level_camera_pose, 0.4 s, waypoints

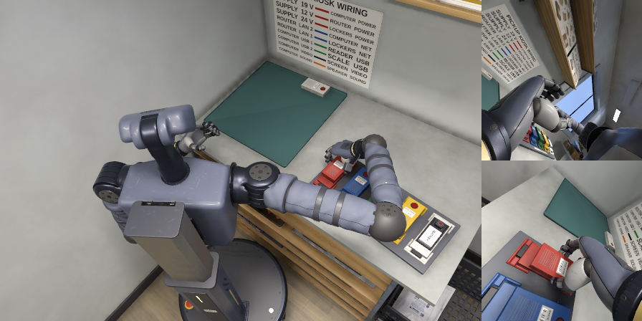R 202 1095 731, -1 100 0, -68 0 73, 51, tips 15 14 124, 24 80 125, 6 81 125, -10 43 56, -22 42 51. L -242 872 734, 71 -38 -60, -49 34 -80, 52, tips 15 -14 124, 21 -80 125, 4 -80 125, -12 -81 122, -27 -83 109. Base. Camera 1154, -12 80 58, 99 15 0
R550774433499600500432500573051t500500500i500500500m500500500r500500500l500500500 L439718433571462440451534420052t500500500i500500500m500500500r500500500l500500500 B500500500

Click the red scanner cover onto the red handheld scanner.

R551776433500600500432500573037t504544485i498475495m499478493r500499500l501499501 Lt500501500l499499501
